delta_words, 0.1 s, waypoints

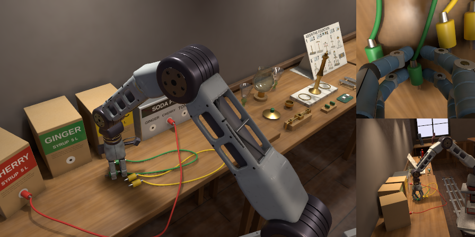R -220 785 764, -1 100 0, 32 0 -95, 8, tips 18 -10 147, 18 14 147, -18 17 147, -18 -18 147. Base. Camera 1682, 0 58 81, 100 0 0

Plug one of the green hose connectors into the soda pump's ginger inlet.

R down 1 tipleft 1 close 8t500506500i500496500m500500499r500499500 B501500500
